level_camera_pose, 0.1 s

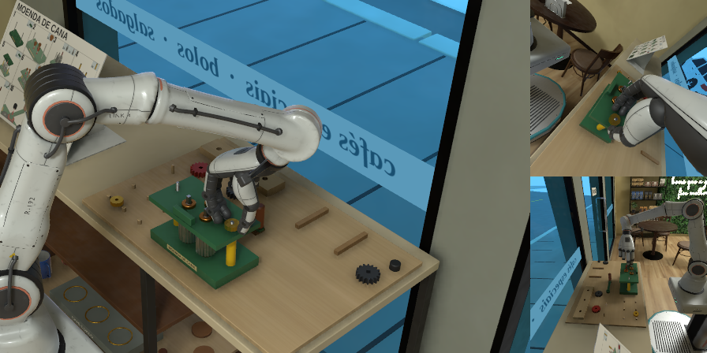R -17 1020 1321, 1 100 1, -72 0 69, 37, tips 21 37 176, 34 95 179, 9 95 178, -14 57 94, -30 55 85. Base. Camera 1176, 3 57 82, 100 -5 0
R496755580501600501428500569037t500500500i500500500m500500500r500500500l500500500 B500500500

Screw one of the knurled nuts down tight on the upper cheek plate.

R496756580499600500421500561036
